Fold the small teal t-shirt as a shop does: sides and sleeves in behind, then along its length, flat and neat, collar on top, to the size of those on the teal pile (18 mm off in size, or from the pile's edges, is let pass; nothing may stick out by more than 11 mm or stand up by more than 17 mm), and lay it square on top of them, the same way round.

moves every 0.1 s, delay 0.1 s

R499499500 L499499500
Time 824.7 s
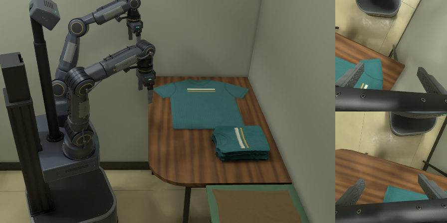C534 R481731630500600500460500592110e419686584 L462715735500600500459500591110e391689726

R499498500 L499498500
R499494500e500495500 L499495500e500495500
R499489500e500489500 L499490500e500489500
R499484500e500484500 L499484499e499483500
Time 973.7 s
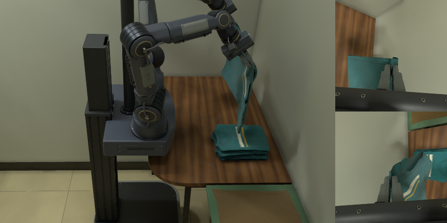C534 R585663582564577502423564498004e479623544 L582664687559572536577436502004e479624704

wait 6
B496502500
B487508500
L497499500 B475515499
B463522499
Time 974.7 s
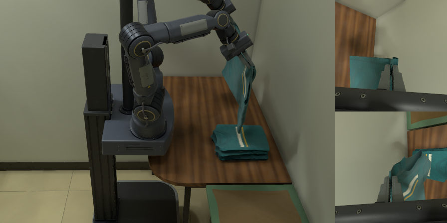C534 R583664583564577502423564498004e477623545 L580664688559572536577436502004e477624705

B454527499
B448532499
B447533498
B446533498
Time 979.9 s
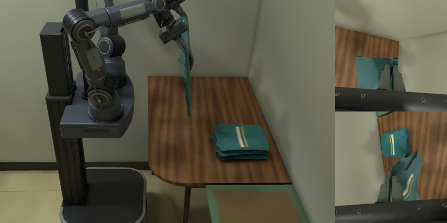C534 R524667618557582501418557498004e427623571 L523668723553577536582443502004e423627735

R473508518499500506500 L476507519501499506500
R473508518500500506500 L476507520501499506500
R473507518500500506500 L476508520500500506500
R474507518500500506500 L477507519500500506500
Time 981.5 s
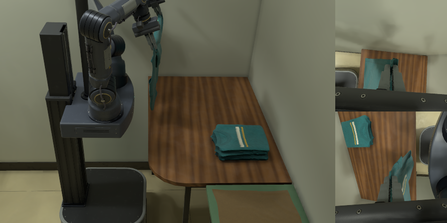C534 R491678644534594501406534498004e442623571 L494678749531587538594466503004e400637740

R500500499 L499499500
hold
hold
hold
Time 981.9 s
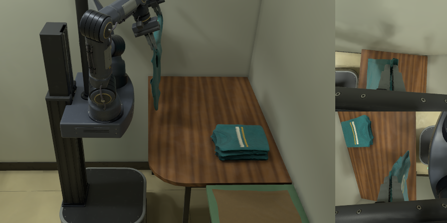C534 R491678644534594501406534498004e442623571 L494678750531587538594465503004e400637740

R500500498 L501500499
hold
R500500498
hold
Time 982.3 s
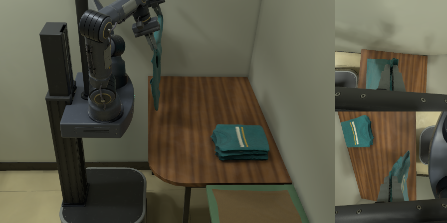C534 R491678643534594501406534498004e441623571 L495678750531587538594465503004e400637740

hold
hold
hold
hold
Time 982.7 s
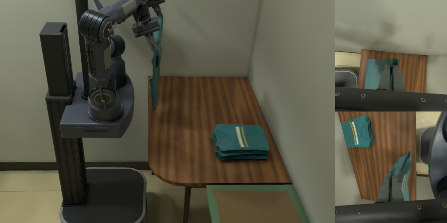C534 R491678643534594501406534498004e441623571 L495678750531587538594465503004e400637740

hold
hold
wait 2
R500500499
R500505499500499501500 L500505500501501501500
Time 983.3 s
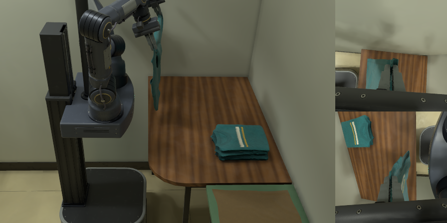C534 R491678643534594501406534498004e441623571 L495678750531587538594465503004e400637740

R501511499 L501510500501501502500
R502515500500500501500 L502513500
R505516500500500501500 L504514500500500502500
R512515500500500502500 L512515501
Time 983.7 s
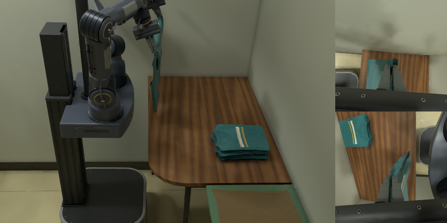C534 R491682643533594501406533497004e442623571 L495681750530587539594467502004e401637740

R521515500500500503500 L521515501500500502500
R530516501500500503500 L529516502500500502500
R534518502500500502500 L534517502500500503500
R532519501500500502500 L532519501500500503500
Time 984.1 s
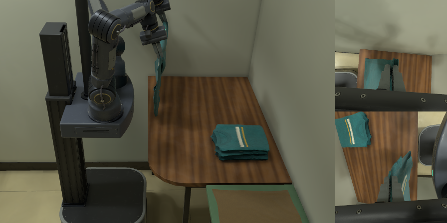C534 R500689644530595501405530497004e451623572 L503688750527588538595470502004e410631737

R528521501500500503500e533508504 L528521501500500503500
R524523500500500503500e532509504 L524523501500500502500
R522525501500500502500 L522525501500500502500
R522526501500500502500 L521525501
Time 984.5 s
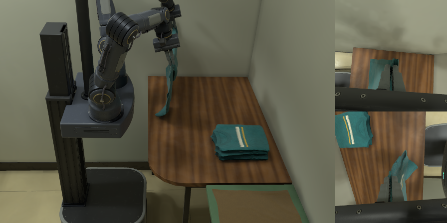C534 R512698644526597501403526497004e465626573 L515697750523590538597474502004e426625732

R522525501 L522525501500500501500
R522524500 L522524501
R523524501 L523524501
R523523501 L523523502
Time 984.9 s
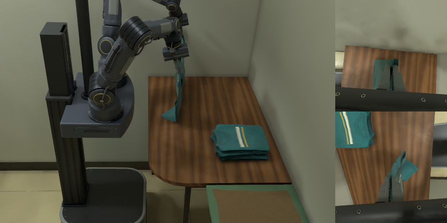C534 R522709644524597501403524497004e476630575 L525708751521590538597476503004e442622726

R523523501 L523523502
R524524501 L524523502
R525524501 L524524501e539508488
R524523501 L524523501
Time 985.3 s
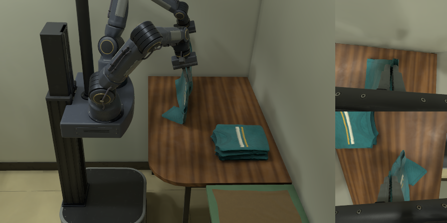C534 R532719645524597501403524497004e486636578 L536718751521590538597476503004e457624722

R524523501 L524523500
R524523501 L524522501
R524523501e522519506 L524523501
R523522501e521520505 L524522502
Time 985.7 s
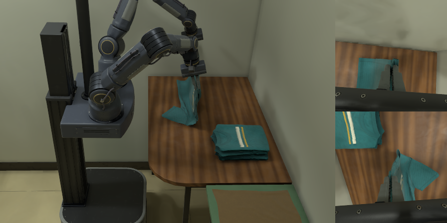C534 R543729645524597501403524497004e494642580 L546729751521590538597476503004e472628718

R523522500 L523522501
R523522500 L523522501
R523521501 L522522501
R522521501 L522520501
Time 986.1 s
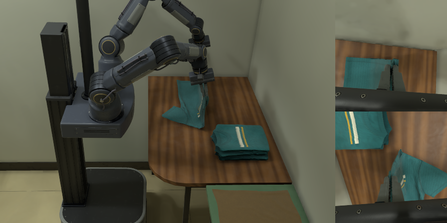C534 R553739645524597501403524497004e502650582 L557738751521590538597476503004e485635716

R522521501 L522520501
R522520501 L522520502
R521519501 L521520502
R520519500 L520519501
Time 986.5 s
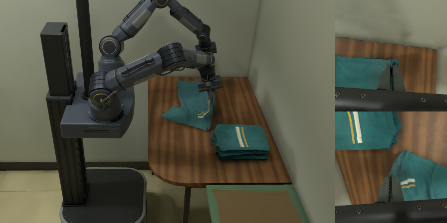C534 R563748645524597501403524497004e509658586 L566747752521590538597476503004e495644716

R520519500 L520519501
R520519500500500499500 L520519501501500499500
R520519501 L520518501
R519518501500500499500 L520517501
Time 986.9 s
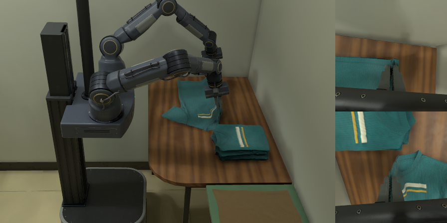C534 R572756645524597501403524497004e514666588 L575756752521590538597476503004e503654716

R520518501500500498500 L519518501500500498500
R519517501 L519517501
R519517500500500498500 L519517501500501498500
R518517500 L518517501
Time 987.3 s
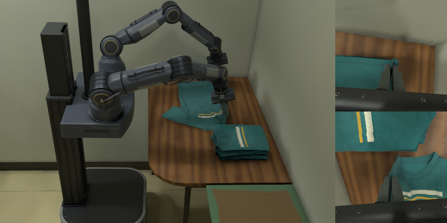C534 R580764646526597501404526497004e518674592 L584764752523589538597474503004e509663716

R518517500500500498500 L518517501501500498500
R518517501 L518516501
R518516501500500498500 L518515501500500498500
R517515501500500498500 L517515501500500498500
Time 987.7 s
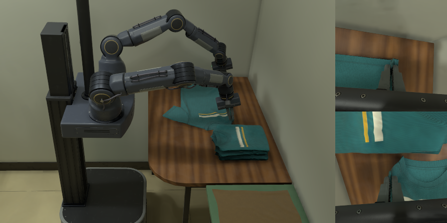C534 R589772646528596501404528497004e520682596 L592771752525589539596472502004e514674716

R516514501500500498500 L516514501500500497500
R510508500 L510509500
hold
R499499499500501499500
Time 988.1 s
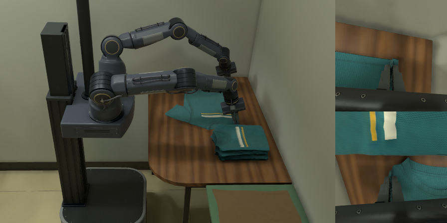C534 R595778646530595501405530497004e522690600 L599777753527588538595470503004e516684717

hold
hold
hold
hold
hold
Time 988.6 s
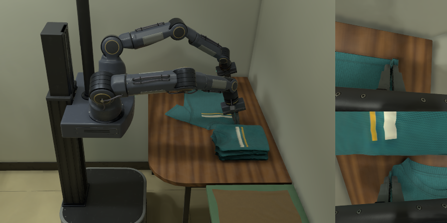C534 R595778646531595500405531497004e522690600 L599777753528588538595469502004e516684717

R499499499501499500518 L499499500501500500518
hold
hold
hold
hold
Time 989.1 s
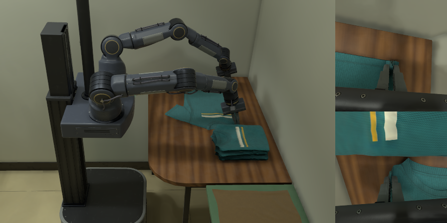C534 R595778646531595502405531497007e522690599 L599777753528588539595469502014e517684717

R499498500 L499498499
R500492500 L500493498499500500500
R501486500500500501500 L502487497499499501500
R502484500 L502484497499499501500
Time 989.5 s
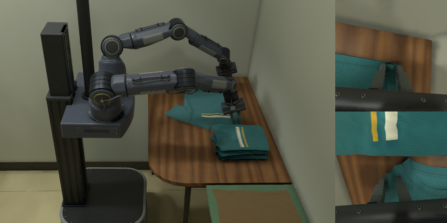C534 R596777646531595502405531497022e522689599 L599776752527588538595469502022e516684717

R502484500500501502500 L502484495499498500500
R501486499 L501485496498497500500
R500487500500500502504 L500487496498497500504
R499489500 L499489497498497500500
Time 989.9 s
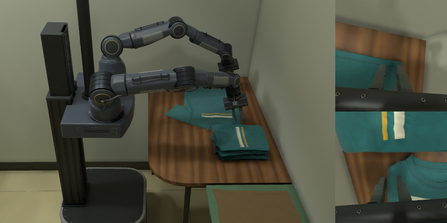C534 R597771646528596501404529498022e521688600 L600770751525589537595470506022e516682717

R498491500500500501509 L498491496498496500508
R497492499500500501500 L497491496497495499500
R497491499500500502503 L497491495497494499505
R496491499 L496491495497492498500
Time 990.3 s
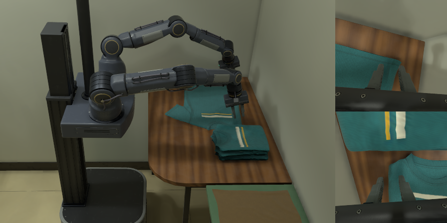C534 R596767646526596501404526497031e521686600 L600767750524590536595471512030e515680717

R495491500500500501504 L495492495497491498504
R494492500500500501500 L493491495496490498500
R493492500500500502505 L492491494495490497504
R493492499 L492492494495489497500
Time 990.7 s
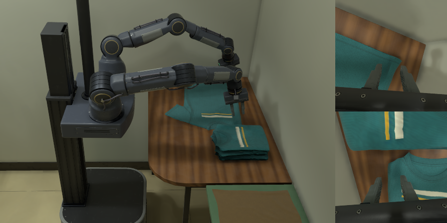C534 R595764646524597501403525497038e521684599 L598764748521592534592469525038e515677716

R493492499500501501500 L492493494496487497500
R492493499500501501500 L491492495496486497500
R491493499 L490492495495486497500
R491493499500500501500 L490493494495486497500
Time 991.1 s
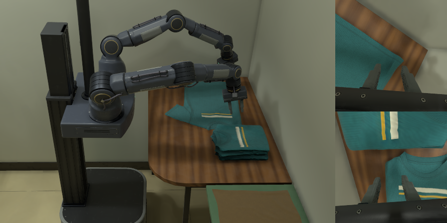C534 R592761647522597501403522498043e520682598 L595761746520593531584468543042e513672716

R491493499500500502500 L490493494495485497503
R491494499 L489493494495484496500
R491494499500501501500 L489494495495484496500
R490494500500501501500 L489494495495484497500
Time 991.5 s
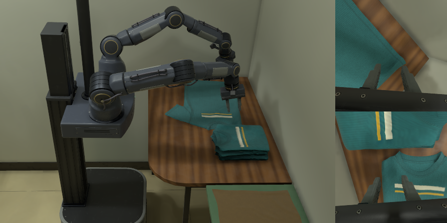C534 R589758647520598501402520498043e519679596 L591758744518594528571468563042e511667715

R490494499500500502500 L489494495495484497500
R489495499500500502500 L489495495495484497500
R490495499 L489495495495483497500
R490496500500501501500 L489495495495483497500
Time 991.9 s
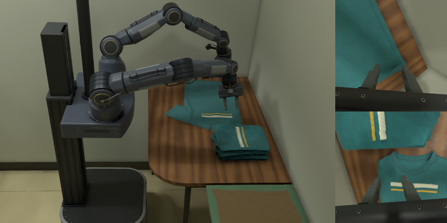C534 R585756647518598501402518499043e518676595 L587756742516596525553471580045e509663715

R490496499 L489496495495483497500
R489496499500500502500 L490496496496483497500
R490496499 L489497497496483498500
R490498500500500501500 L490497497496484498500
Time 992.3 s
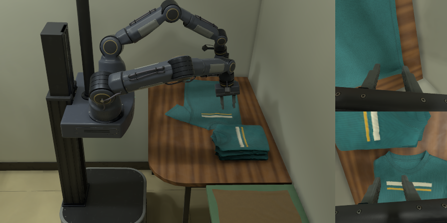C534 R581755647517599501401517500043e517674593 L583755741514597522530475592045e507659714

R490498500500501501500 L490497497496485498500
R490498500500501502500 L491498498496485498500
R491498499 L491499499496485498500
R491499499500500501500 L491499499497485498500
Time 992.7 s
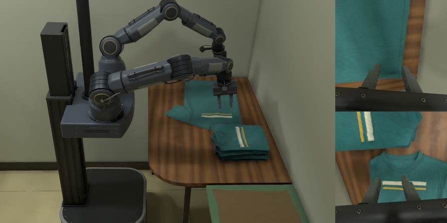C534 R578754647515599501401515501043e517672592 L579754740512598519507481598045e506657713

R491499499500500501500 L491498499497486499500
R491499500500501502500 L492498500497486499500
R491499500 L492499500497486499500
R491499500500500501500 L492500500497486499500
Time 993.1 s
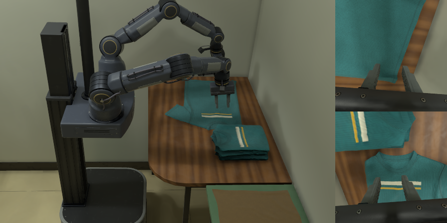C534 R574754647513599501401513501043e516671591 L576754740510598516486485598045e505655713

R490499499500500501500 L491500500497486499500
R490500499 L492499501497485499500
R491500500500501502500 L492499501498485499500
R491500499 L492499502498486499500e501500496
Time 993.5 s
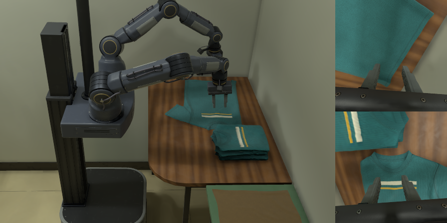C534 R571754647511599501401511502043e515669590 L573754741508599514465490593045e504654713

R490499500 L492499502497486499500
R490499499500500501500 L492499502497486499500
R490500499500501502500 L491500503498485499500
R490500499 L492500503498485499500
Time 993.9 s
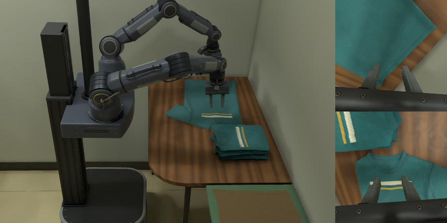C534 R567754647509600500400509502043e515668590 L570754742506599511447494585045e503653712

R490500500500500501500 L492500503498486500500
R490500499500500501500 L492500504498486500500
R490501499500501502500 L492500504498485500500
R490501499 L492500504498485499500
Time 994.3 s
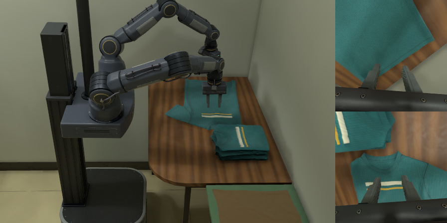C534 R563754647507600500400507503043e514667589 L567755743505599510430496572045e503653712

R490501500500500501500 L492501504498485499500
R489501500500500501500 L491501505498485500500
R489501499500501502500 L492501504498486500500
R490501499 L492501505498486500500
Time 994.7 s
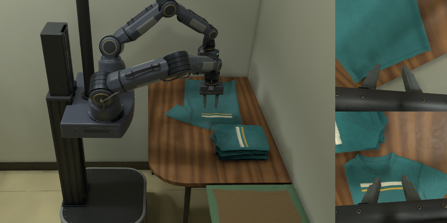C534 R559755648505600500400505504043e514666588 L564755745503600508416499554045e503653713

R490501499 L492501505498485500500
R489501500500500501500 L492501506499485500500
R489502500500501502500 L492502506499485500500
R489502500 L492502506499485500500
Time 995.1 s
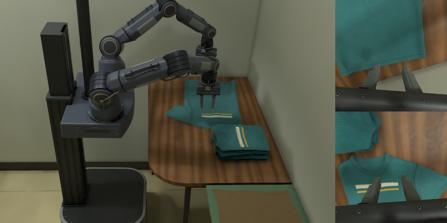C534 R555756648503600500400503504043e513665588 L561756748502600506406500535045e503653714

R489502499500501502500 L492502507499485500500
R489503499 L492502506498485500500
R490503499500500501500 L492503506499486500500
R493501499 L495501504499491500500
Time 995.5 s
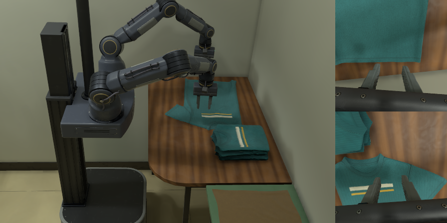C534 R551757648501600500400501506043e513665587 L558757751500600504401500514045e503653715

hold
L499499500500500500500
hold
L499499499
R499500500
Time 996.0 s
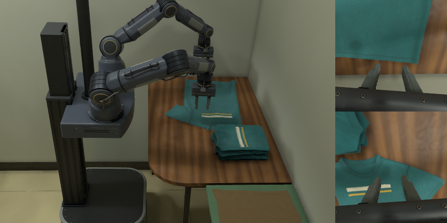C534 R550758648500600500400500506043e513664587 L557758752500600503400500506045e503654715

hold
R499500501 L499498499
hold
hold
R499499499
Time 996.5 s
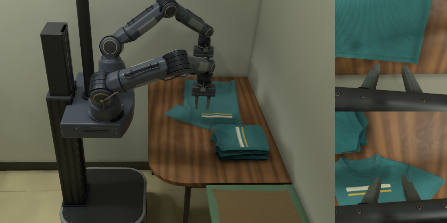C534 R549758648500600500400500506043e513665587 L557757752500600503400500506045e503654715

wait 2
Re501505497
Re500507497 Le500505497
R499499499e499507498 L499498499e499506497
R499498500e497507499 Le497507498
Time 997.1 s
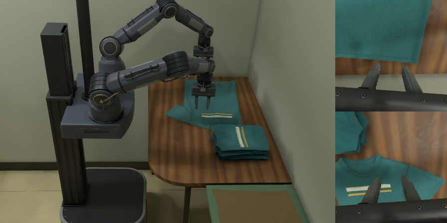C534 R549758648500600500400500506043e513666586 L557758752500600503400500507045e503654715

Re497508499 Le496508499
Re496510498 Le496510498
R499498499e496511498 Le495512498
Re495512498 Le494513498
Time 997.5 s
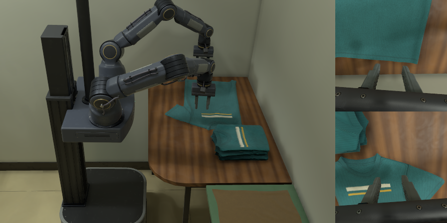C534 R549758648500600500400500506043e511669586 L557757752500600503400500506045e501657714

Re495512499 Le494513499
Re495513499 Le494514499
Re495514499 Le494515499
Re495515499 Le494516498
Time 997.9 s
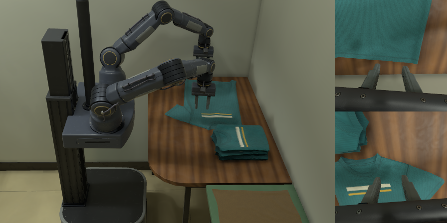C534 R549758648500600500400500506043e509673585 L557757752500600503400500506045e498662713

Re495515500 Le495516498
Re495514500 Le495516499
R499500499e495515500 Le495516499
Re496514500 Le496516500
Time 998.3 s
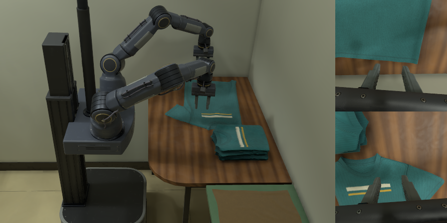C534 R549758648500600500400500506043e507679585 L557757752500600503400500507045e495668713

R499500500e497513501 Le497514500
Re498511501 Le498512500
Re498510501 L499500500e499511500
Re499508501 Le499509500
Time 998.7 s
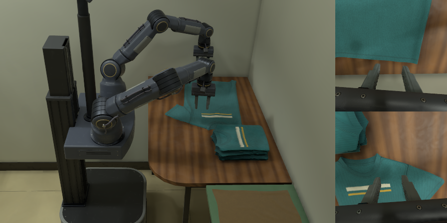C534 R549758648500600500400500506043e505684585 L557757752500600503400500506045e493673713

L499500499
R499500499
hold
R499501499
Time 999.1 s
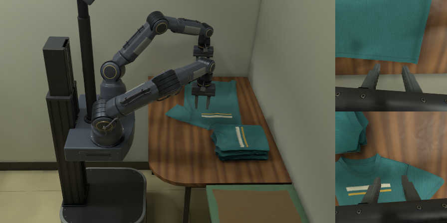C534 R549758648500600500400500506043e504686585 L557757752500600503400500506045e492675712

hold
hold
hold
R499500499500499501500
R499500499500497501500
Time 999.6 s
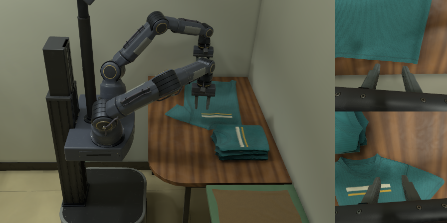C534 R549758648500600500400500506043e504686585 L557758752500600503400500506045e492675712

R499499500500493500500 L499499500501499500500
R499499500500489500500
R499500500500485500500
R500500499500482500500 L499500499
